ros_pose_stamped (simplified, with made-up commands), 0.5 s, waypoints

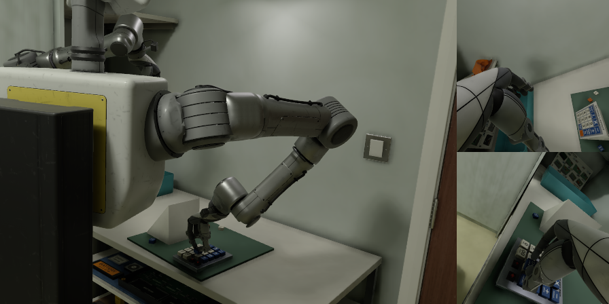R 463 -94 62, 0 0 -100, 50 87 0, 5, tips 17 36 123, 18 65 124, 7 48 69, -11 45 62. L 591 159 493, 0 0 -100, -100 0 0, 104, tips 9 10 133, 25 -112 135, 6 -113 135, -11 -113 131. Base. Camera -667 -537 621, 93 30 -20, 32 -94 7
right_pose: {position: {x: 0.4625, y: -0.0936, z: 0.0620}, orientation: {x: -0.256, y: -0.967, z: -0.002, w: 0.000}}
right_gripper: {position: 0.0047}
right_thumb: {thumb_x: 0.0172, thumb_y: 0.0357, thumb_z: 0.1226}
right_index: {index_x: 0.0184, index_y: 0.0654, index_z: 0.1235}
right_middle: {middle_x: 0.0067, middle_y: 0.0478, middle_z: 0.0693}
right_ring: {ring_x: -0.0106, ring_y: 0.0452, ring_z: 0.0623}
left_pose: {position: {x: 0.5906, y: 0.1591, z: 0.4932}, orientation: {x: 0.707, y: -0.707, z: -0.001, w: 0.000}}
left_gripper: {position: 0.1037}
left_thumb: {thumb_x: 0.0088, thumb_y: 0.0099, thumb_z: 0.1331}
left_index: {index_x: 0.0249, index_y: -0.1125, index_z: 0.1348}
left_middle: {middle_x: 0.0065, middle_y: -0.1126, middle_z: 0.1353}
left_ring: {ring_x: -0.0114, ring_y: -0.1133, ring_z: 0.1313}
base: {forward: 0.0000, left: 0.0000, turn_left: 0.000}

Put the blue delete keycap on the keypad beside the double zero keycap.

right_pose: {position: {x: 0.4468, y: -0.0851, z: 0.0558}, orientation: {x: -0.252, y: -0.968, z: -0.002, w: 0.001}}
right_gripper: {position: 0.0000}
right_thumb: {thumb_x: 0.0180, thumb_y: 0.0410, thumb_z: 0.1208}
right_index: {index_x: 0.0197, index_y: 0.0610, index_z: 0.1223}
right_middle: {middle_x: 0.0067, middle_y: 0.0478, middle_z: 0.0701}
right_ring: {ring_x: -0.0106, ring_y: 0.0444, ring_z: 0.0629}
left_pose: {position: {x: 0.5907, y: 0.1589, z: 0.4932}, orientation: {x: 0.707, y: -0.707, z: -0.001, w: 0.001}}
